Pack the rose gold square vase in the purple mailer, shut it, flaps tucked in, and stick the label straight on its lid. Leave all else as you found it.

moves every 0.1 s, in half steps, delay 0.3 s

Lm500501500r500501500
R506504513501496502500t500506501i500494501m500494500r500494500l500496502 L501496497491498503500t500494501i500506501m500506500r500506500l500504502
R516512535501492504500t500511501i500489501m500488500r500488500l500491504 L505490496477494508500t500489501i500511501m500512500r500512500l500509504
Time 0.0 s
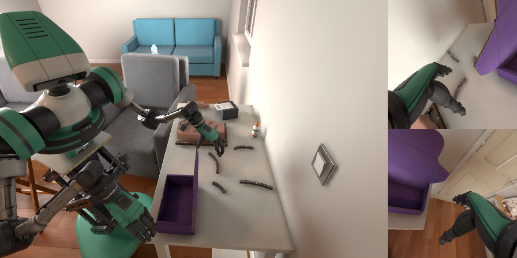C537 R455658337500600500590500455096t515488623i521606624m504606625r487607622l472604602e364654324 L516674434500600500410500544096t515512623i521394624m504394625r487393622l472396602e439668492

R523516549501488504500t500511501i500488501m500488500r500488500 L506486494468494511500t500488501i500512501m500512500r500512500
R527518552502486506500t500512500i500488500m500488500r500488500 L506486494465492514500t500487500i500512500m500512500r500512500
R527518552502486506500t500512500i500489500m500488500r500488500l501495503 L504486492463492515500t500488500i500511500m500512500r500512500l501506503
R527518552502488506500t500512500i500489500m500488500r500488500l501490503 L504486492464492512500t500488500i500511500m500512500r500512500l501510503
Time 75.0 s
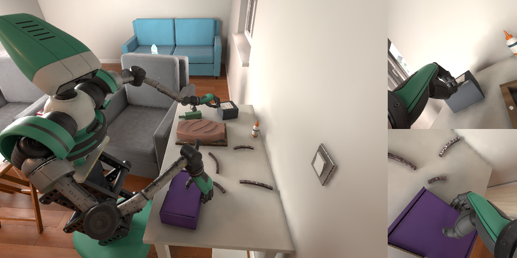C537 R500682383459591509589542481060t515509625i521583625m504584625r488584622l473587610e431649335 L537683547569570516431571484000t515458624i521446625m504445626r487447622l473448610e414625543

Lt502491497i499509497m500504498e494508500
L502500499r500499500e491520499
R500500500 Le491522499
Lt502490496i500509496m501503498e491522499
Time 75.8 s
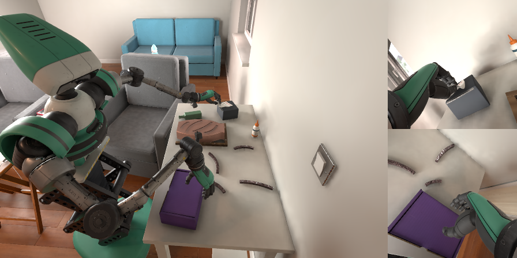C537 R501672381459591509589542481060t515509625i521584626m504585626r488584622l473587610e433646334 L538676548569571516431571484000t515456623i521446625m504447625r488451621l473449610e411627544

Le489532493
Le489534491
Le490536489
Le489536487
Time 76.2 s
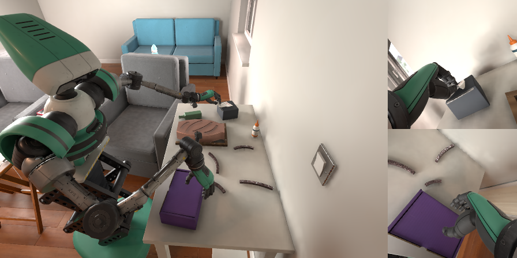C537 R501671381459591509589542481060t515509625i521584626m504585626r488584622l473587610e433645334 L538676547569571516431571484000t515456623i521446625m504447625r488451621l473449610e409632543

Le490538484
L499500498e492536484
Le493536481
Rm500499500l500501500 Le495534480
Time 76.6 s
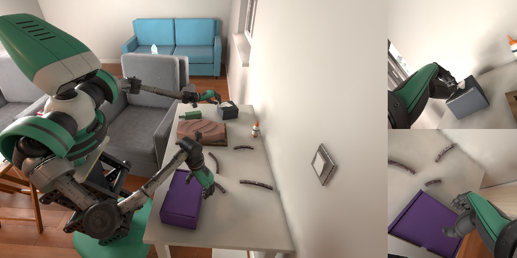C537 R501671381459591509589541481060t515509625i521584626m504585626r488584622l473587610e433645334 L538676547569571516431571484000t515456623i521446625m504447625r488451621l473449610e406640541

R480494486498500494500t500505500i500496500m500495500r500495500l500496500 L500486500e497514492
R451488464497500484500m500495500l500496500 L498468501e497486510
R428486446497502478500i500495500m500495500r500495500 L496450499e497466522
R418492442496502476500t500499500i500500499m500499500r500497500l500497499 L493442498t503491497
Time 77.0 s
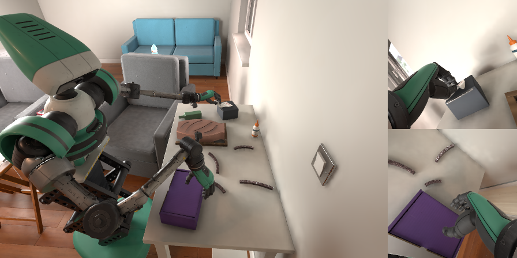C537 R501671381459591509589542481060t515509625i521584626m504585626r488584622l473588610e433645334 L538676547569571516431571484000t515456623i521446625m504447625r488451621l473449610e405647537

R416496440493500475500t500506499i500497499m500498499l500496500 L488434496
R416498442493500475500t500502500i500498500l500499500 L480424496
R437498458496500482500t500505499i500497500m500498499l500499500 L471424483500504500500
R471498483t500512499i500493500m500495500 L467434459497514499500
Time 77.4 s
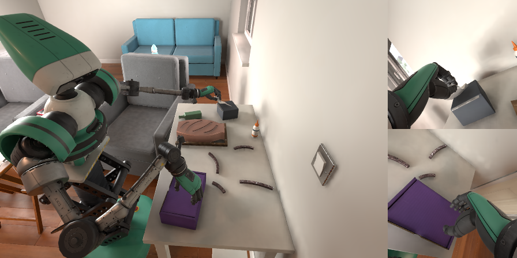C537 R489670371473596506594527479051t515513625i521579625m504579626r488579622l473583609e419648319 L537667547569570516432571484000t515456623i521446625m504447625r488451621l473449610e404642541

R495500498500500500500t500503500i500498500m500499500 L468460433497526499500
Rt500496501i500502501 L472486412497534497500t503488495i499510496m500504498
L473502404497536497500t503486494i499511495
Ri500502500 L471504404494536496500t504484494i498512495m500505498
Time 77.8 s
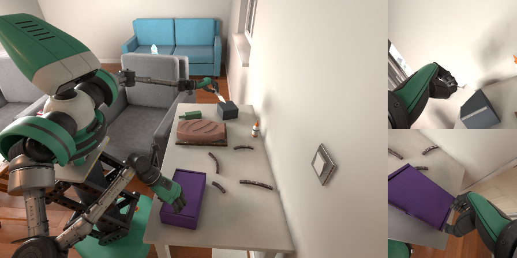C537 R476669362487599503597513478041t515520624i521576625m504577625r488578622l473580609e403644307 L532652543570570513431571486000t515456623i521446625m504447625r488451621l473449610e398627547

Rt500499500 L471504404496538495500t503485494
L471506404496538495500
L474508405496538495500t504485493i500513494
L475508403494538496500
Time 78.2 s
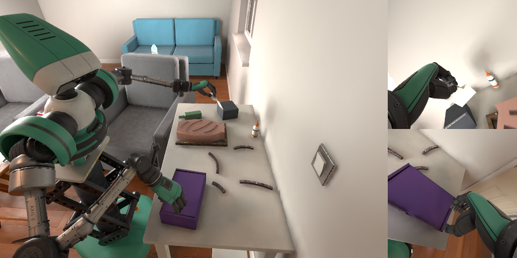C537 R477669362486599503597514478046t515516625i521577626m504577625r488578622l473580609e403644307 L526650522573568493432573502000t515455623i521446625m504447625r488451621l473449610e393627548

L475508403495538498500
L473506404497538497500
L473506404496538495500
L475506403496538495500
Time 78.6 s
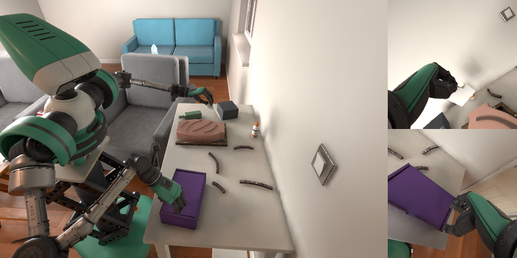C537 R477669362486599503597514478045t515517625i521577625m504577625r488578622l473580609e403644307 L520652501570565471437576518000t515455623i522447625m504447625r488451621l473449610e392632547

L475506405496538495500
L475506405495538498500
L477508402495538498500e539528478
L477506402496538495500
